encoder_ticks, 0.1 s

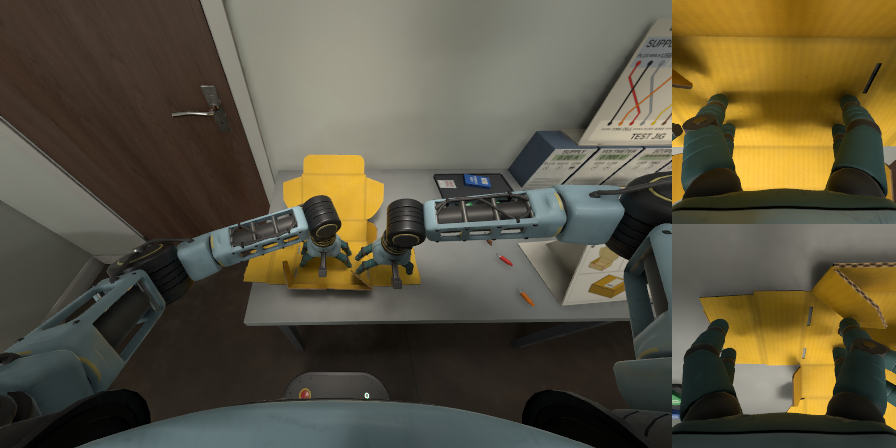R joints 93 41 -113 119 71 -69 -7, 407 -126 823, 15 -1 -99, 2 100 -1, 112, tips 18 -66 131, 19 66 131, -19 67 131, -19 -66 131. L joints 55 21 -76 96 50 -91 -21, 445 29 787, 13 0 -99, 2 100 0, 112, tips 19 66 131, 19 -66 131, -19 -67 131, -19 66 131. Torso joints 661. Base. Head 0 52. Camera 126 0 1355, 62 0 -79, 0 -100 0
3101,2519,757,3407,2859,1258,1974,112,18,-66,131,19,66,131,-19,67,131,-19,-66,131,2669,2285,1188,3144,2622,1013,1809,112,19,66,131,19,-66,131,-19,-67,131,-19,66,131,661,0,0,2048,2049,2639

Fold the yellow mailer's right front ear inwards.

3103,2525,758,3408,2863,1259,1967,112,18,-66,131,19,67,131,-19,67,131,-19,-66,131,2661,2287,1180,3139,2609,1027,1811,102,19,57,134,19,-57,134,-19,-66,131,-19,66,131,661,0,0,2048,2050,2639
